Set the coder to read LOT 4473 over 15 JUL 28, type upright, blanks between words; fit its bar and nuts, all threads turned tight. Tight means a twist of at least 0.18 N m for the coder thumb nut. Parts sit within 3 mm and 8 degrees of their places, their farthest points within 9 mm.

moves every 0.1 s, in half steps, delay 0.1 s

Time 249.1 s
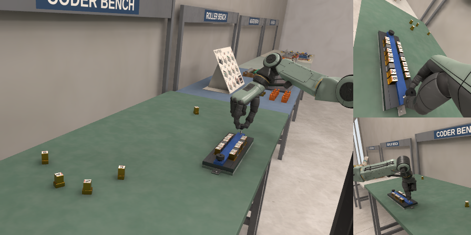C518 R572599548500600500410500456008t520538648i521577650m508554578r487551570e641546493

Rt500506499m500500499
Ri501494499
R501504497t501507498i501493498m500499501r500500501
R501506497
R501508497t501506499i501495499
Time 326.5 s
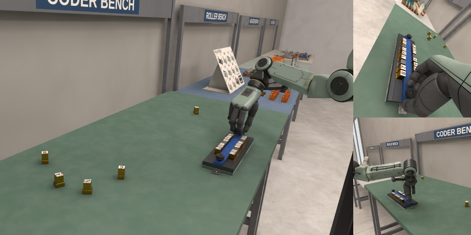C518 R572604548499600501433499426032t519531649i531582650m508581650r487548580e637544500

R500500500499454498500
R500500500501484497500
hold
R501498497499500498500
hold
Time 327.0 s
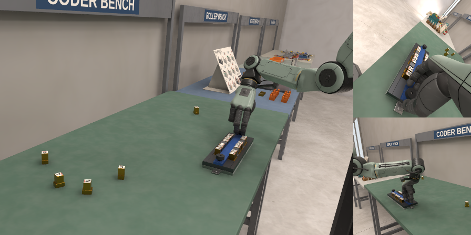C518 R572604549499600500457500410032t519531649i531582650m508581650r487548580e630540508

Rt501502500i500499500m500498500
R500502500t501506500i500496500m500495500
Rm500495500
Rt500505500i500496500m500495500
Rt500500499i499500500m500499500
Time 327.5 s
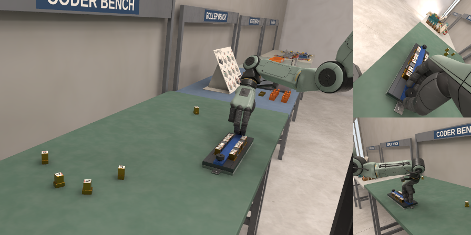C518 R572604548500600500457500410023t520536649i531578650m508577650r487548580e629540508

Rt500506498i499498499m500497498r500500499
Rt501512496i499496498m500494497r500500496
Rt501516496i500493499m500492497
Rt501512497i500496500m500493498r500500496
Rt501510498i500497500m499494498r500500497
Rr500500497
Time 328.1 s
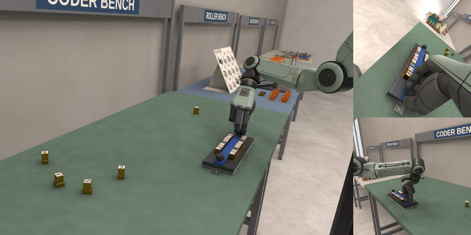C518 R572604549500600500457500410018t520538648i530575649m508576650r487549575e629540508

Rt500509498i499498499r500501497
R500498500500502500500t500508498i500499499m500495498r500501497
R500498500500526500500t500507498r500501497
R500500500500552500500t500506498i500499500m500496498r500501497
R502498499501564502500t501508498i499498500m500494498
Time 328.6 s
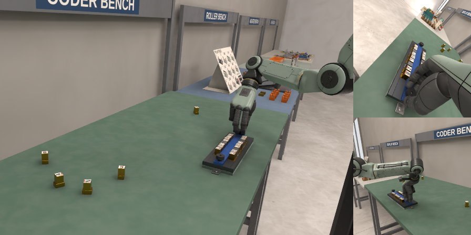C518 R572604549500600500445500417018t519538648i531575649m508576650r487550570e631541507

R502500499503566501500t502509498i499497500m500493498r500501498
R502500499502566499500t503511497i499496499m500490497r500502499
R502500499500566500500
R500500500501566502500
R500500500503566501500t507509498i500498499m499492497
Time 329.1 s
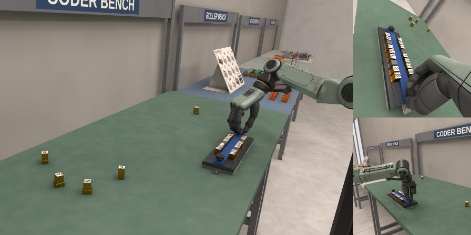C518 R572604548500600500406500465017t515539648i530573649m509577651r487552568e642547492

R501500502502566499500t509508498i499499499
R500500500500566500500t510507499i499497499
R501502497501566502500
R501502497503562501500t503509498i499495499m500493497
R502500499502558499500t502508498i499496499
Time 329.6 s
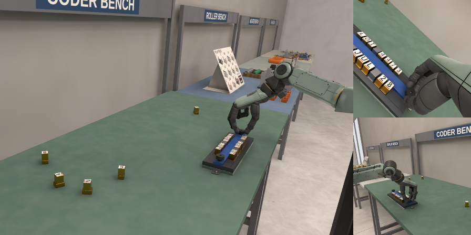C518 R572604548500600500405500532017t520539648i531575649m508576650r487552568e653549473

R501500502500554500500t503509498
R501502502500552500500t505508498
R503502503502550499500i499497499
R503502501502550499500t505507498i499498499m500494498
R502502499499550498500t502505499
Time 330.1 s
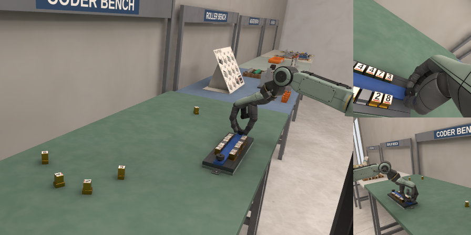C518 R572604548500600500432500573017t521539648i531575649m508575650r487552568e658549469

R499500498499550498500m500496499
R500500500500552500500t502506498i499496499m499495498
R502502499500554500500t503509498i499495499m499494498
R502502499499556498500t504510498m500493498
R500500500499560498500t504507499i499495499m500496499
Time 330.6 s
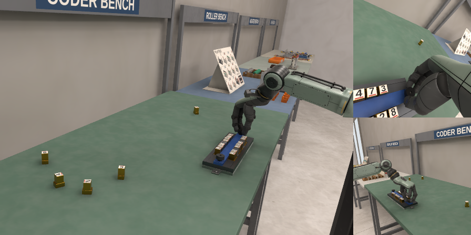C518 R572604548500600500470500595017t519539648i531576649m508574649r487552568e656549470

R498500501500564500500t505507498
R497502499500566500500
R497502499499566498500t505507498i499496499m500499499
R500502500499566498500t502504499i499498499m500500499
R503500501499568498500t502503499r500499501
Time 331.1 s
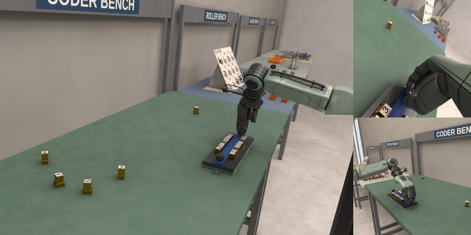C518 R571604548500600500530500595017t520538648i531575649m508574650r487552568e645549477

R501500502497568499500t503506499i499497499m500498500
R496500502497566499500t503510498i499495499m500496499
R497500503499550498500t502505499i499498500m500498500
R497500503499524498500t502500500i499500500m500501500r500501499
Rt504499500i500501500m500503500
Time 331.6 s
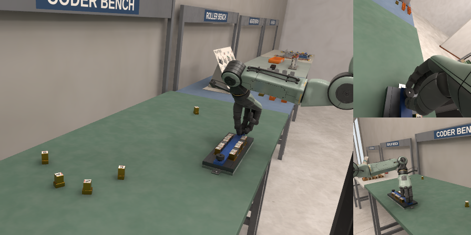C518 R572604548501600500576499566018t516537648i531576649m508572649r487551569e628545485

Rt503499500i500501500
Ri500502500m500503500
Rt501499500
Rt501497500i500504500m500504500
Ri500502500
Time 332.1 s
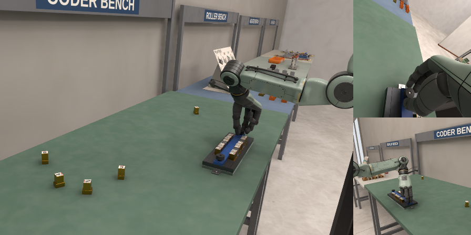C518 R572604548501600500576500565024t519534649i530578649m508576649r487552568e627545486

Rt500497500m500503500r500498504
Ri500501500m500503501r500497507
Rr500497508
Rr500499506
R500500500500482500500r500499505
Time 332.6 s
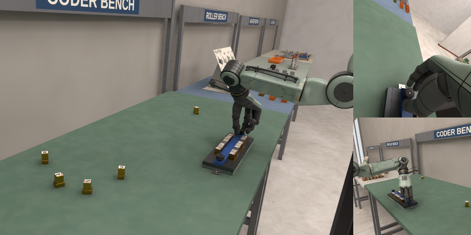C518 R572604548501600500576500565031t519531649i530581650m508581650r487549575e627545486

R500500500500450500500
R504500498501430502500
R504500498501424502500
R504500498501424502500
R502500499501424502500
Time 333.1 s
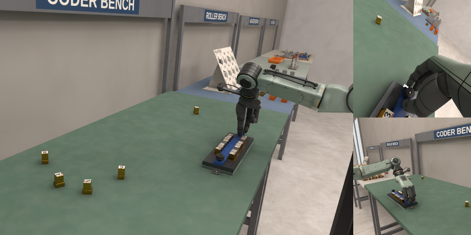C518 R572604548501600499532500595031t519531649i530581650m508581650r487548579e640548479

R500500500501428502500
R502500499501434502500
R502500499501438502500
R502500499501442502500
R503500501501446502500
